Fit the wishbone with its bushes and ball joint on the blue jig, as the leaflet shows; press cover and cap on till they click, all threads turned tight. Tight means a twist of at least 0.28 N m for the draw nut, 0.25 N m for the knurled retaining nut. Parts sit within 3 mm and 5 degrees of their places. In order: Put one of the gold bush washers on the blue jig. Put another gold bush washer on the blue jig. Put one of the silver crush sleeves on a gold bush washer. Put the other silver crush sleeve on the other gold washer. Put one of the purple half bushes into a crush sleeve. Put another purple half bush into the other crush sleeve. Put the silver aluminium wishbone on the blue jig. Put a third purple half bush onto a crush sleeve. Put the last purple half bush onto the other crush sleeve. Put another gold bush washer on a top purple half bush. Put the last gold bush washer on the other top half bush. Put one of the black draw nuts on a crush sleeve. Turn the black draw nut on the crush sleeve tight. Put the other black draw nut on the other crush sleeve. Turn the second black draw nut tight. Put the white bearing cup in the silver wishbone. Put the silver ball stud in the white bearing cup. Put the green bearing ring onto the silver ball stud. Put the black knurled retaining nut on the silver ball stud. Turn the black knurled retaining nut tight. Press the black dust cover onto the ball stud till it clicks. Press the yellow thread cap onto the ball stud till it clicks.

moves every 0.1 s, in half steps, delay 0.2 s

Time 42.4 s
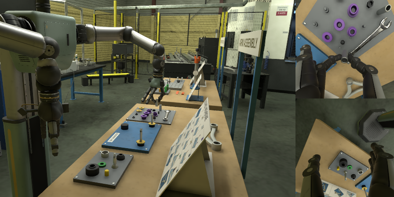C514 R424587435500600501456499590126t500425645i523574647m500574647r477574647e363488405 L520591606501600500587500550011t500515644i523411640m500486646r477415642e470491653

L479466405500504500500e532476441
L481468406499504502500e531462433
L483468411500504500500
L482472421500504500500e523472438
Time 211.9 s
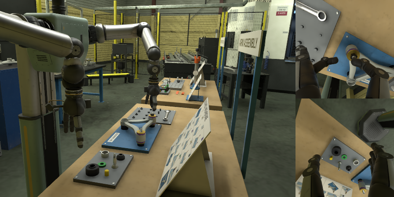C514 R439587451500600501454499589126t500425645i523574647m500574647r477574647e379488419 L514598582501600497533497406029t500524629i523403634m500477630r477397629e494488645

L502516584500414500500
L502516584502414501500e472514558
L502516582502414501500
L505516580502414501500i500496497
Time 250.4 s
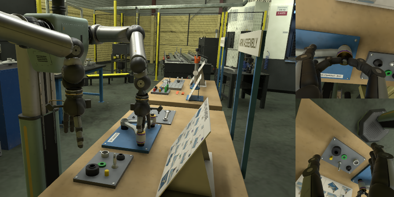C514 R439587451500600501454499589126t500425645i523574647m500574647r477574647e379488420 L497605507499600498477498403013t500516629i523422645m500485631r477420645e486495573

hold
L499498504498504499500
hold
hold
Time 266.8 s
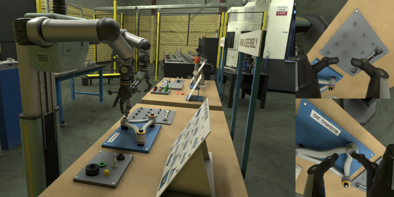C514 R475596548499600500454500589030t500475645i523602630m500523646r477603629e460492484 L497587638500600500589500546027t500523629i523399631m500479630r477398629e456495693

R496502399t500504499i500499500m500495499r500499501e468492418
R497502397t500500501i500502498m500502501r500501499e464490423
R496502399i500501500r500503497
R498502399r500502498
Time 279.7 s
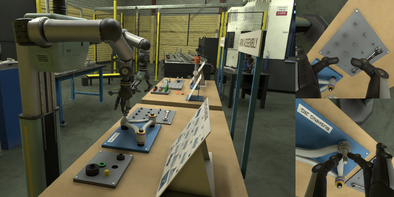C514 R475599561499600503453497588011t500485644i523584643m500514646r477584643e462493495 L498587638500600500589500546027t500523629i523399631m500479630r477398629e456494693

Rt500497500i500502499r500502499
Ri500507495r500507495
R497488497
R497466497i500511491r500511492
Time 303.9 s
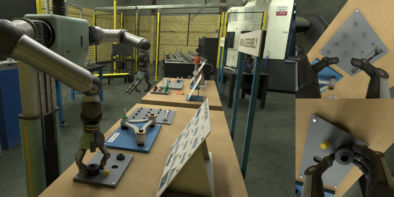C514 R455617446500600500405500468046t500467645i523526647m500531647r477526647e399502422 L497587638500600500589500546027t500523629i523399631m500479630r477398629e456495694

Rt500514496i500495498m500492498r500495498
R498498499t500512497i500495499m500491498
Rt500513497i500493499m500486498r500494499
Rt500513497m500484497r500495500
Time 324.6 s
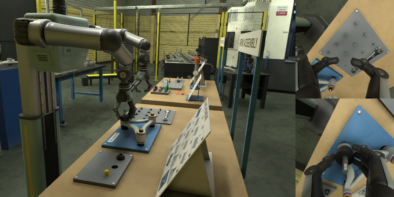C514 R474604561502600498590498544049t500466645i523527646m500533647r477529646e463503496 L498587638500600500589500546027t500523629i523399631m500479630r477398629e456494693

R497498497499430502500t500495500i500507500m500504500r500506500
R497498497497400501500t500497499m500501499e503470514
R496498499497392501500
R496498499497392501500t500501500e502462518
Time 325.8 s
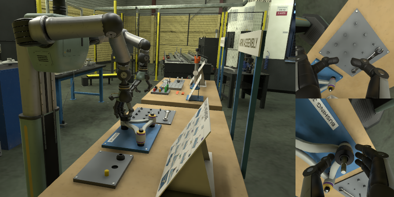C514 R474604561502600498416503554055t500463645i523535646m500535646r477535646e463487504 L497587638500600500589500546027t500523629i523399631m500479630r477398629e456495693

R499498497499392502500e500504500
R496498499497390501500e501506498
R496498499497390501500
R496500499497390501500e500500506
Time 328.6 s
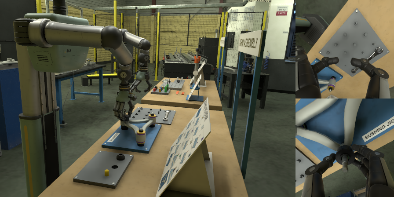C514 R475604561502600498418501443046t500469645i523527646m500532646r477527646e463502497 L498587638500600500589500546027t500523629i523399631m500479630r477398629e456494693

R496498499503610499500t500505499e500496500
R496498499503612497500t500508499i500499500m500495500r500499500e500504500
R495498496501612498500t500510498i500498500m500495499r500498500e499506497
R494498498503610499500m500494499e501502504
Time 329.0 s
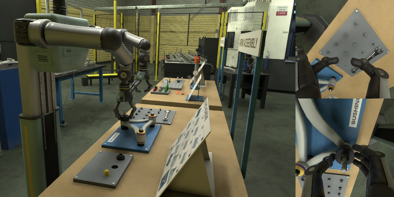C514 R475604561502600499403503523046t500468645i523528646m500532647r477528646e463502496 L498587638500600500589500546027t500523629i523399631m500479630r477398629e456495693

R494500500503610499500t500508498m500495499r500499500e501500504
R494500500503610499500t500506499i500501500r500501500e501502504
R494498500503610499500t500505499m500496499e500502500
R493498502503610499500t500504499i500502500r500502500e501502504
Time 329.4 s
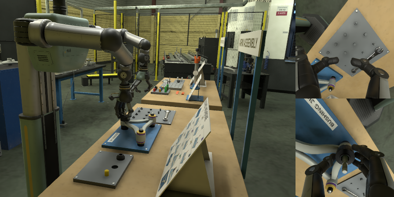C514 R475604560502600498452502587046t500469645i523526646m500532647r477526646e463503496 L498587638500600500589500546027t500523629i523399631m500479630r477398629e456494693

R495498502503612499500t500503499m500497499e501500504
R497498501503610497500m500497500e502498507
R497500501503610497500t500505499m500497500e500500500
R497498501503610499500t500509499i500498500m500495500r500498500e501502504
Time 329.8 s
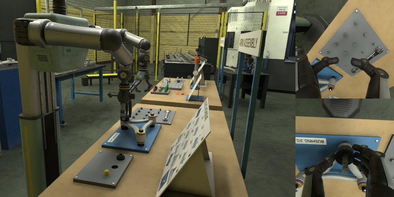C514 R475604560502600498532501595046t500468645i523528646m500532647r477528646e463502496 L497587638500600500589500546027t500523629i523399631m500479630r477398629e456495693

R497498501503610499500t500511497i500497499m500494499r500497499
R497500501503586499500e499516497
R497498501501542498500t500508498i500499500r500499500
R499498502501510498500t500505499i500501500m500495499r500501500
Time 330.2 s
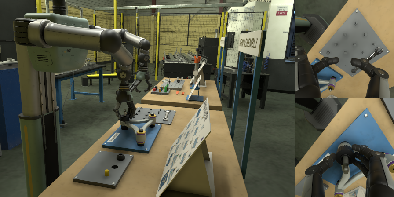C514 R474604560502600499589499546045t500470645i523526646m500532647r477526645e462504495 L497587638500600500589500546027t500523629i523399631m500479630r477398629e456495693

Rt500503500i500502501r500502501
Rt500503500m500496500
Rt500502500i500501500m500498500r500501500
R500498500500498500500t500501499i500499499m500501500r500499499
Rt500500499
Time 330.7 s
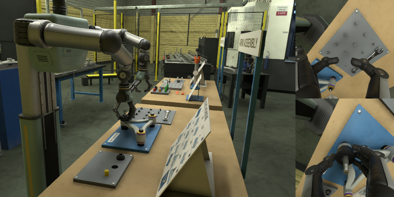C514 R474604560502600499591499542046t500469645i523527646m500532647r477527646e462504495 L498587638500600500589500546027t500523629i523399631m500479630r477398629e456495693

R498498499500496500500i500501500m500501500r500501500
Rt500500499m500502500
Rt500499500i500502500r500502500
R498498499500474500500t500496500i500506500m500505500r500506500
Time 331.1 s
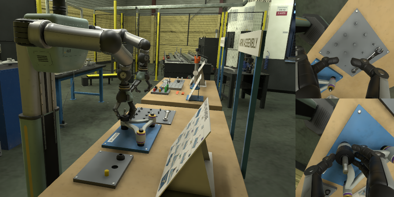C514 R474604561502600499590499544048t500467645i523527646m500533647r477527645e462504496 L498587638500600500589500546027t500523629i523399631m500479630r477398629e456495693

R498500499500430500500t500495501i500507501m500504500r500507501
R496500499498400499500i500506501m500502500r500506501
R497498497497392501500m500499500e505468517
R498498499497390501500t500499500i500502500r500502500
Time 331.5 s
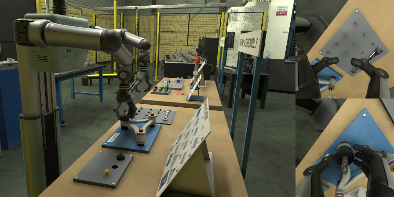C514 R475605561502600499570499571056t500464645i523532646m500537647r477533646e463501497 L498587638500600500589500546027t500523629i523399631m500479630r477398629e456495693

R498498499497390501500
R496498499497390501500e501462522
R497498497497390501500
R497498497497390501500
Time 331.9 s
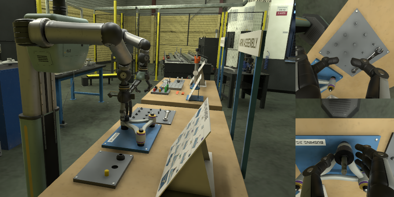C514 R474604561503600499494502600056t500462645i523535647m500536647r477535646e463493500 L498587638500600500589500546027t500523629i523399631m500479630r477398629e456495693

R496498499499392504500
R498498499499390504500e498480516
R498498499497390501500e499490515
R498498499497390501500e501500504
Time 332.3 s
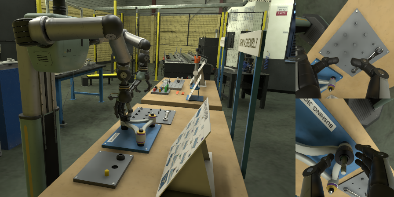C514 R474604561502600499423502564056t500462645i523535647m500536647r477535646e463487504 L498587638500600500589500546027t500523629i523399631m500479630r477398629e456495693

R499498497497390501500e501502498
R499500497499390502500e500500500
R496500499499390502500e500504500
R496498499497390501500e500498506
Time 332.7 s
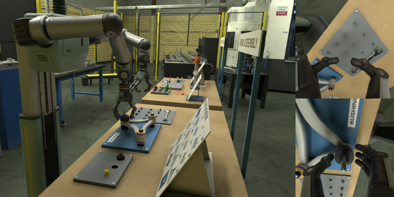C514 R474604561502600498401502486056t500462645i523535647m500536647r477535646e463487504 L498587638500600500589500546027t500523629i523399631m500479630r477398629e456495693

R498498499497390501500e501502504
R498498499497390501500e501502498
R496500499499390502500e500502500
R498498499499390502500e501504498
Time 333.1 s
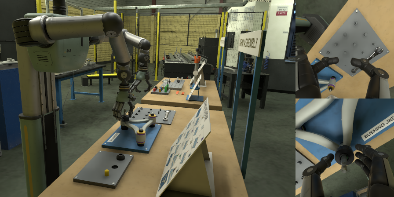C514 R474604561502600498444499417056t500462645i523535647m500536647r477535646e463487504 L498587638500600500589500546027t500523629i523399631m500479630r477398629e456495693

R499498497497392501500e501500504
R497498497497390501500e501504498
R496498499499390502500e500502500
R498498499499390502500t500504500i500497500m500496500r500497500e500500500
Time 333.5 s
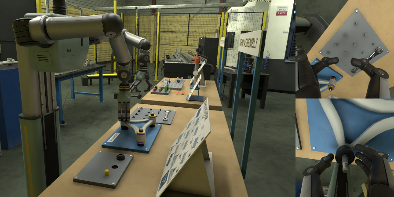C514 R474604561502600498523497403056t500462645i523535647m500536647r477535646e463487504 L498587638500600500589500546027t500523629i523399631m500479630r477398629e456494693

R498498499497388501500t500507500i500493500m500492500r500493500
R496500499498416499500t500510500i500490500m500490500r500490500
R496498499500460500500t500505500i500495500m500494500r500495500
R496498499t500499500i500495500m500500499r500495500
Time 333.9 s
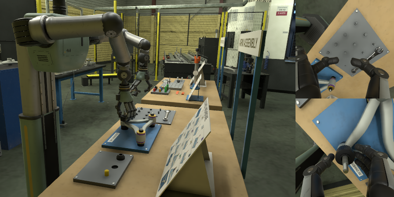C514 R475604560503600498586497449048t500466645i523531647m500532647r477531647e462484506 L498587638500600500589500546027t500523629i523399631m500479630r477398629e456494693

Rt500510497i500496499m500492498r500496499
Rt500529489i500486496m500482495r500487496
Rt500544477i500478492m500472491r500479492
R499498497500506500500t500546474i500478492m500468489r500479492
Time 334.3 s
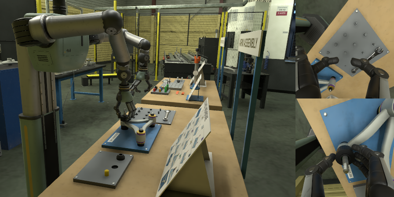C514 R474604561502600499591497458045t500469645i523524646m500531647r477524646e462484506 L498587638500600500589500546027t500523629i523399631m500479630r477398629e456494693

R501496498501542498500t500544475m500467489r500480493
R501496498501580498500t500542477i500481493m500468489
R501496498503598499500t500541478m500469490r500482494
R499496497503602499500t500540479i500482493r500483494
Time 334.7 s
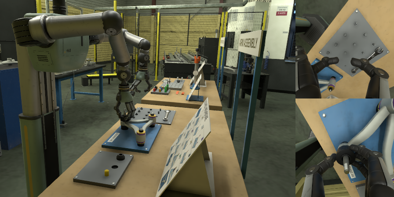C514 R474605561503600498580497440042t500472644i523521645m500532647r477521645e463487504 L497587638500600500589500546027t500523629i523399631m500479630r477398629e456494693

R499496497503602499500t500540480i500483494m500470490
R499496497503600497500t500539481m500470491
R497496497503600497500
R497496497503600499500
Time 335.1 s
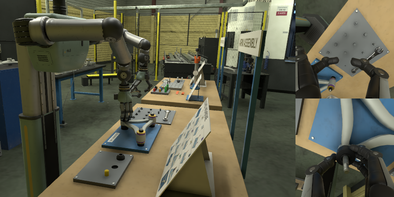C514 R474605561502600498517498401042t500472644i523521645m500532647r477521645e463494500 L498587638500600500589500546027t500523629i523399631m500479630r477398629e456494693

R497496497503600499500m500471491r500484495
R495496496503600497500
R495496496503600497500
R494496498503600497500e500504500
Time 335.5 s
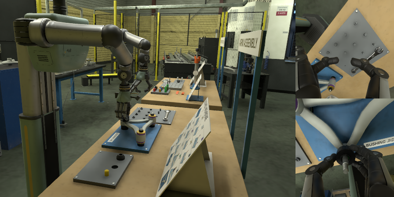C514 R475605561502600498445499417042t500471644i523521645m500531647r477521645e463501497 L498587638500600500589500546027t500523629i523399631m500479630r477398629e456494693

R494496498503600497500
R494496498503600497500t500538482i500484495r500485496e501498503
R494496498503600497500m500472492e501496503
R494496500501598496500i500485495e500502500
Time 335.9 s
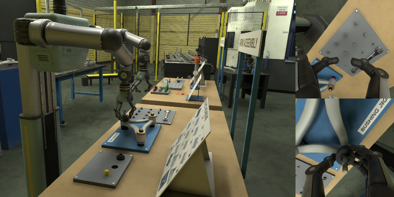C514 R475605561501600498403501477042t500471644i523521645m500531647r477521645e463503497 L498587638500600500589500546027t500523629i523399631m500479630r477398629e456494693

R494496500501600496500m500473492r500486496e500500500
R494496500502596494500
R494496500501572496500e499506497
R493496502501546496500t500537483i500486495e501492504
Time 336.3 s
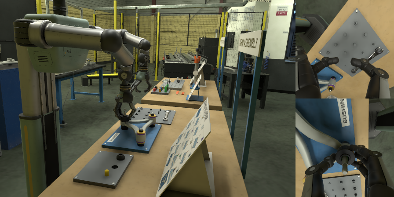C514 R475605560501600498413501549042t500471644i523521645m500531647r477521645e462504496 L498587638500600500589500546027t500523629i523399631m500479630r477398629e456495693

R493496502499534497500e503482516
R493496502499530497500
R495496502499530497500
R495496502499530497500
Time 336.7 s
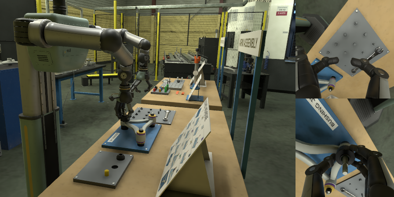C514 R475605560501600499437502577043t500471644i523521645m500531647r477521645e462502496 L498587638500600500589500546027t500523629i523399631m500479630r477398629e456494693

R495496502499530497500
R495496502499530497500
R495496502499532497500e502492511
R495496502499532497500e503478514
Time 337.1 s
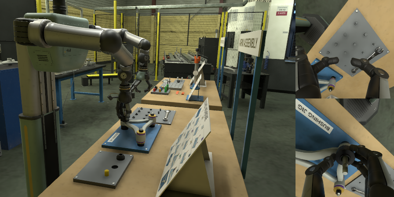C514 R475605560501600499456502590043t500471644i523520645m500531647r477521645e462505495 L498587638500600500589500546027t500523629i523399631m500479630r477398629e456494693

R495496502499530497500
R495496502500530500500
R495496502500530500500
R495496502499532497500
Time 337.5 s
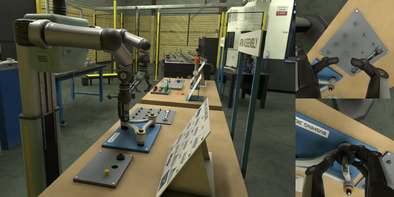C514 R475605560502600499479501598043t500471644i523520645m500531647r477521645e462503495 L498587638500600500589500546027t500523629i523399631m500479630r477398629e456495694

R495496502499532497500e501498509
R497496503498532499500e503488516
R497496503498532499500e503486516
R497496503500532500500
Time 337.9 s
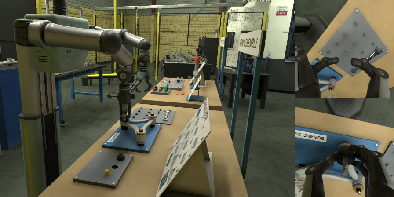C514 R475605560502600499503501600043t500471644i523520645m500531647r477521645e462503495 L498587638500600500589500546027t500523629i523399631m500479630r477398629e456495693

R497496503500530500500e501500509
R497496503500532500500
R497496503499532497500
R497496503499530497500
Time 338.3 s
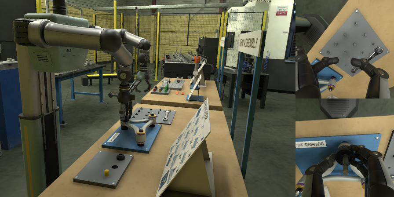C514 R475605560502600499526500596043t500471644i523520645m500531647r477521645e462503495 L498587638500600500589500546027t500523629i523399631m500479630r477398629e456494693

R497496503500524500500
R497496503500516500500e502494511
R497496503500512500500
R497496503500512500500e502492511
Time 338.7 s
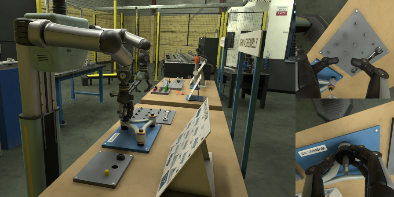C514 R474605560502600499544500590043t500471644i523520645m500531647r477521645e462504495 L498587638500600500589500546027t500523629i523399631m500479630r477398629e456494693

R497496503500512500500
R497496503500512500500e502488511
R497496503500512500500
R498498499500496500500e499508497
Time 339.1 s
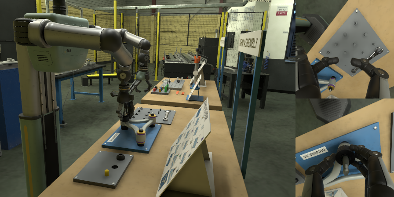C514 R474605560503600499551499586043t500471644i523520645m500531647r477521645e463502496 L498587638500600500589500546027t500523629i523399631m500479630r477398629e456494693

hold
hold
hold
hold
